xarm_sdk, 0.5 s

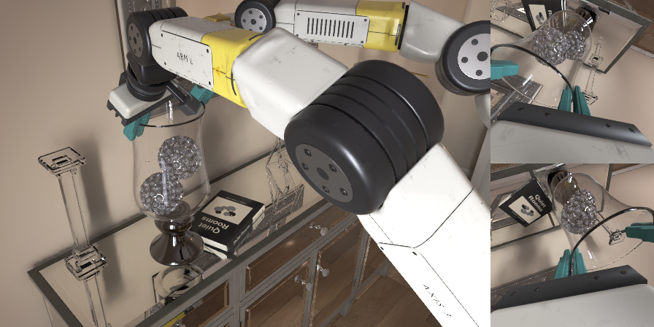R 846 43 395, 59 16 -79, -4 98 17, 8. L 838 190 393, 59 -10 -80, -7 98 -18, 7. Camera 176 563 747, 60 -62 -50, -71 -70 1
right.set_servo_cartesian([846.1, 42.7, 394.8, 167.9, 35.6, 175.0])
right.set_gripper_position(60)
left.set_servo_cartesian([837.7, 190.4, 393.3, -167.5, 35.2, -168.8])
left.set_gripper_position(56)

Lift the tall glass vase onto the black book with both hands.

right.set_servo_cartesian([854.5, 3.3, 400.1, 167.3, 35.7, 175.7])
right.set_gripper_position(0)
left.set_servo_cartesian([846.4, 148.5, 399.2, -166.7, 35.3, -169.3])
left.set_gripper_position(3)
